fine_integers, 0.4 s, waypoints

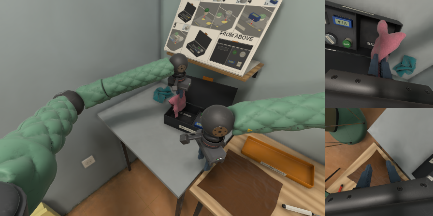R 480 -4 172, 0 0 -100, 82 58 0, 37. L 829 183 193, 22 -4 -97, 18 98 0, 6. Base. Head 20 39. Camera 145 31 675, 72 27 -64, 35 -94 0
48029,-431,17213,-14465,-27857,-18,3708,82947,18334,19287,2658,29013,-301,630,0,0,0,3549,6786

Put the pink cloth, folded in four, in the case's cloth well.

48057,-435,17239,-14467,-27861,-23,3708,80830,6281,18836,2617,28759,-350,630,3,-2,1,3557,6759
